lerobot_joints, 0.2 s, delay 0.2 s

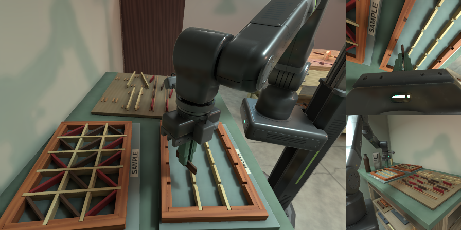R joints -62 47 66 0 67 -75, 395 496 75, 0 -1 -100, -68 -74 1, 5. Torso joints 438. Camera 388 796 368, 13 -84 -53, -98 -20 8
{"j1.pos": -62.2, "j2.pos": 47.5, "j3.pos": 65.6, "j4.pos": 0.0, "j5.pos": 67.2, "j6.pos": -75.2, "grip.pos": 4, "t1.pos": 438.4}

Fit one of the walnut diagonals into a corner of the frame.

{"j1.pos": -65.0, "j2.pos": 52.5, "j3.pos": 57.4, "j4.pos": 0.2, "j5.pos": 70.0, "j6.pos": -79.1, "grip.pos": 0, "t1.pos": 438.4}
